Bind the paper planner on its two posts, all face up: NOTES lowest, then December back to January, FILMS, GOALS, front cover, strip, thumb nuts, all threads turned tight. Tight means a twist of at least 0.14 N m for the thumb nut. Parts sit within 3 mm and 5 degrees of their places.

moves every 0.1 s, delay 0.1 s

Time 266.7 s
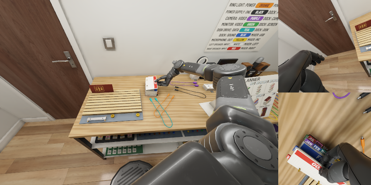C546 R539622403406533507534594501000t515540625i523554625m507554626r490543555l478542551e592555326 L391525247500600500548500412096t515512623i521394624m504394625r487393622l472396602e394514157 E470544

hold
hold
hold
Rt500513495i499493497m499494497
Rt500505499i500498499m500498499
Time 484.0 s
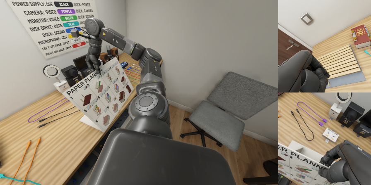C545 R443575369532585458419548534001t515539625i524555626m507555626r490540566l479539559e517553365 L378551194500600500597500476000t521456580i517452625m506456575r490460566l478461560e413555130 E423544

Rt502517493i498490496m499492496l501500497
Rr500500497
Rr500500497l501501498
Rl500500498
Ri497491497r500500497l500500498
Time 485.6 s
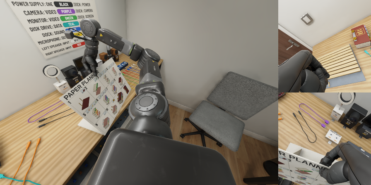C545 R439576360531585457420548536000t514540624i523552626m507554625r490543556l478542551e514554365 L378551194500600500597500476000t521456580i517452625m506456575r490460566l478461560e413555130 E423544

R481498461500503500500
R480498460500503500500
R479498460500503500500
R480498463500503500500
R483498467500503500500i499493497m499491496
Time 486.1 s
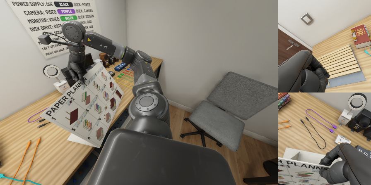C545 R428575341529585456422548540000t514540624i523551625m507555625r490543556l478542551e503557365 L378551194500600500597500476000t521456580i517452625m506456575r490460566l478461560e414555130 E423544

R486499472500503500500e482501498
R489498477
R492498484
R495498490
R499499496500501500500
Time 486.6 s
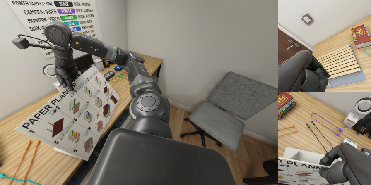C545 R422575331528585455423548542000t514540624i524551625m506555625r490543556l478542551e495557364 L378551194500600500597500476000t521456580i517452625m506456575r490460566l478461560e414554130 E423544

hold
hold
hold
R501498500500503500500
R501498500500506500500
R501499500500508500500t505516494
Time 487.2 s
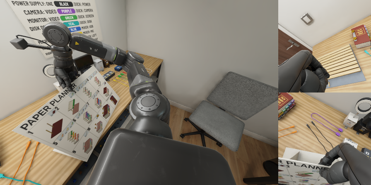C545 R422575331527585455425548545000t514540624i524551625m507555625r490543556l478542551e496557364 L378551194500600500597500476000t521456580i517452625m506456575r490460566l478461560e414555130 E423544

R501499499500509501500
R502498499500509500500
R502498499500509500500
R501498500500508500500
R501499500500508500500
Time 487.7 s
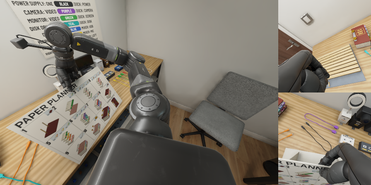C545 R422575331520585451432548556000t514540624i524551625m507555625r490543556l478542551e497557364 L378551194500600500597500476000t521456580i517452625m506456575r490460566l478461560e414555130 E423544

R501498499500509500500
R502498499500509500500
R502498499500507500500
R501498499499506500500
R501499499
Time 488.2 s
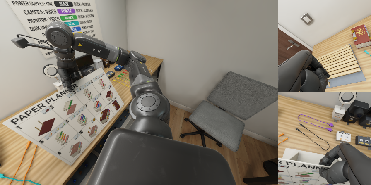C545 R422575331513585449440548564000t514540624i524551625m507555625r490543556l478542551e498556364 L378551194500600500597500476000t521456580i517452625m506456575r490460566l478461560e414555130 E423544

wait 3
Rt503508498i499497499m499495498
Rt499500500i500499500m500499500
Rt500499500i500501500m500501500
Rt500499500i500502500m500502500
Rt501498500i500503500m500502500
Rt501497500i500503500m500503500
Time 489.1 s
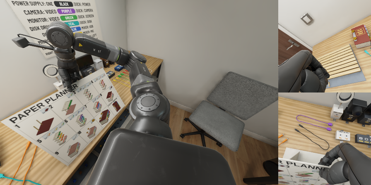C545 R422575331512585448441548565002t514538624i525553625m506557626r490543556l478542551e498557365 L378551194500600500597500476000t521456580i517452625m506456575r490460566l478461560e414555130 E423544

Rt501492500i500510500m500509500r500498503l500499501
Rt500487500i500515500m500513500r500497504l501498505
Rt500489500i499513500m500510500r500498507l500499504
Rl500499503
Rr500500504l500500502
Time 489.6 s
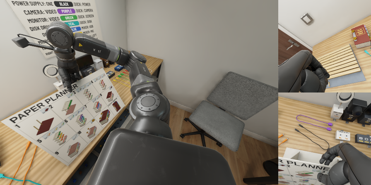C545 R422575331512585448441548565029t514525624i524568625m506570626r490540561l478540555e498556365 L378551194500600500597500476000t521456580i517452625m506456575r490460566l478461560e414555130 E423544

Ri500501500r500500505
Rr500500505l501500502
Rr500501505
Rr500501504l500500502
hold
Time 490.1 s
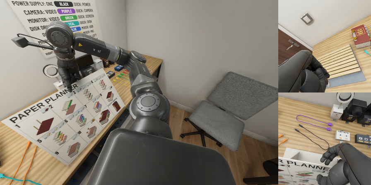C545 R422575331512585448441548565031t514524624i524570625m506570626r490540568l478540559e498556365 L378551194500600500597500476000t521456580i517452625m506456575r490460566l478461560e414555131 E423544

hold
Rr500500501
R500496502l501499501
R499489506r499500500
R498481510r500500499
R498475513r500500498
R502473514502498502500
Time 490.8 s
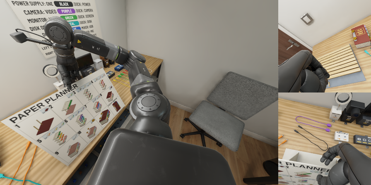C545 R422570334512585448441548565031t514524624i524570625m506570626r490540569l479539560e496555364 L378551194500600500597500476000t521456580i517452625m506456575r490460566l478461560e414555130 E423544

R510475512505494503500r500500498
R518480508508490505500
R524486503510488506500
R527491499510487507500
R528493498510486506500
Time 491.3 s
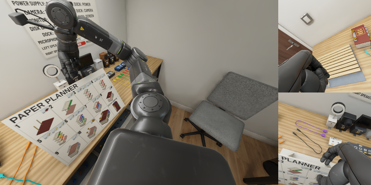C545 R429561339512591460429536561031t514524624i524570625m506570626r490540567l479539560e503552365 L378551194500600500597500476000t521456580i517452625m506456575r490460566l478461560e414555130 E423544

R525493499509487506500
R520494499507490504500
R513496499505493503500
hold
R501499499
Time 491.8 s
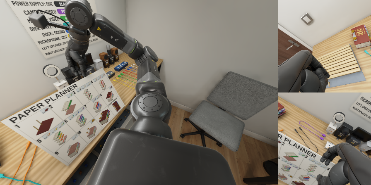C545 R439558339510596475417522551031t514524624i524570625m506570626r490540567l479539560e513551365 L378551194500600500597500476000t521456580i517452625m506456575r490460566l478461560e413555130 E423544

hold
hold
hold
hold
hold
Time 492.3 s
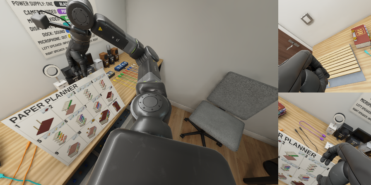C545 R439558339511596475417523551031t514524624i524570625m506570626r490540567l479539560e514551365 L378551194500600500597500476000t521456580i517452625m506456575r490460566l478461560e413555130 E423544

hold
hold
hold
hold
hold
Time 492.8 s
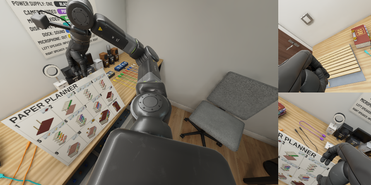C545 R439558339511596474417523551031t514524624i524570625m506570626r490540567l479539560e513551365 L378551194500600500597500476000t521456580i517452625m506456575r490460566l478461560e413555130 E423544

done
